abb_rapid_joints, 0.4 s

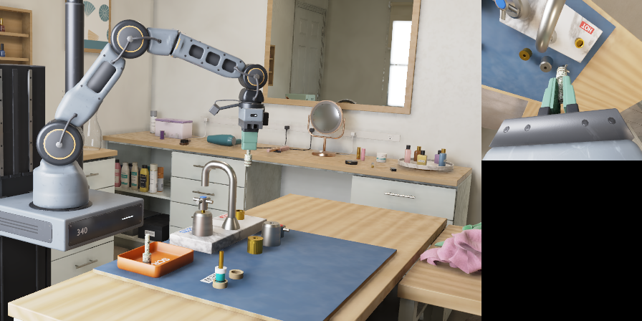R joints -42 26 84 0 70 4, 430 332 268, 0 0 -100, -61 79 0, 9. Torso joints 524. Base. Camera 1169 -1075 470, -47 87 -15, 87 48 5
MoveAbsJ [-41.8,25.6,83.9,0.0,70.4,4.2], vmax, fine, tool0;
g_MoveTo 8.7;
Set_torso [523.6];
Set_base [0.0,0.0,0.0];

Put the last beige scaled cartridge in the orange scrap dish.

MoveAbsJ [-31.3,22.1,90.9,-0.1,67.0,-6.3], vmax, fine, tool0;
g_MoveTo 0.0;
